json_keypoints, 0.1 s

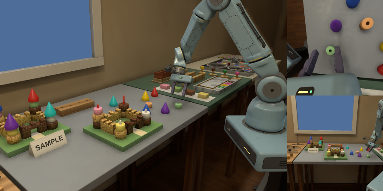R 417 -191 82, 26 44 -86, 86 -51 0, 45. Camera 609 892 439, -4 -94 -33, -100 4 1
{"arm": {"points": [386.3, -244.6, 185.1, 389.2, -174.7, 82.3, 445.5, -208.1, 82.0]}}

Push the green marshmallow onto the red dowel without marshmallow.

{"arm": {"points": [378.6, -250.6, 178.9, 380.0, -181.5, 75.5, 436.5, -214.4, 74.9]}}
